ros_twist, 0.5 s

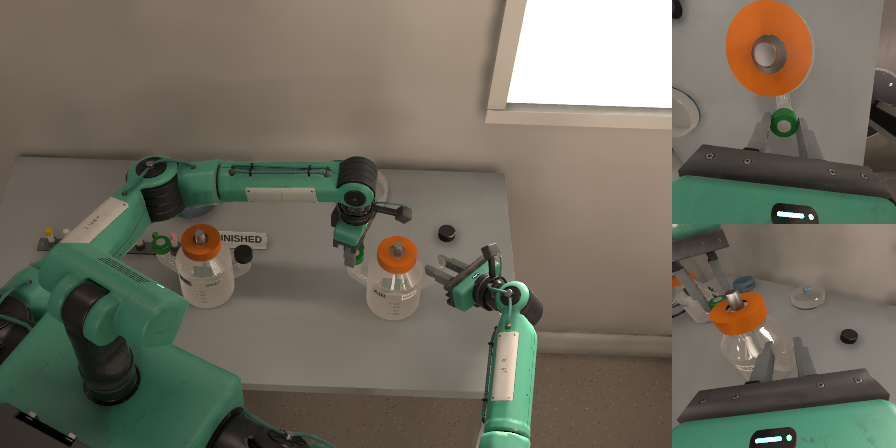R 693 -258 120, 31 88 -35, 94 -33 0, 27. L 624 -108 149, 0 0 -100, -100 -8 0, 35. Base. Camera -417 -600 1641, 56 29 -77, 47 -88 1

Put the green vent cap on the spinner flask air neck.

right_twist: {linear: {x: 0.000, y: 0.000, z: 0.000}, angular: {x: 0.00, y: 0.00, z: 0.00}}
right_gripper: {position: 0.000}
left_twist: {linear: {x: -0.001, y: 0.000, z: -0.018}, angular: {x: 0.00, y: 0.00, z: -0.79}}
left_gripper: {position: 0.000}
cmd_vel: {linear: {x: 0.000, y: 0.000}, angular: {z: 0.000}}
